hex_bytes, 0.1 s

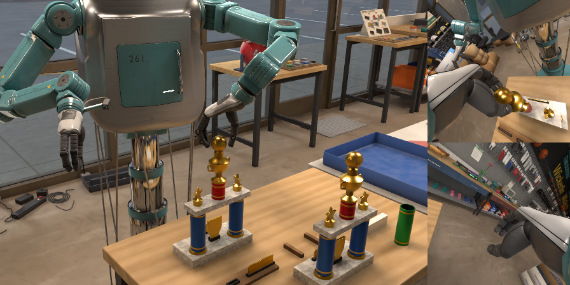R -326 459 1023, 11 94 -32, 4 -33 -94, 34, tips 15 22 124, 21 71 125, 4 72 125. L 19 442 1142, 1 100 0, 100 -1 -10, 47, tips 16 -16 125, 22 -78 125, 4 -77 125. Base. Camera 781, 0 36 93, 100 -1 0

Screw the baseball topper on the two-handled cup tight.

800800800800800800A548008008008008008008008008007FA8048018018025C782D800800800800800800800800800800800800
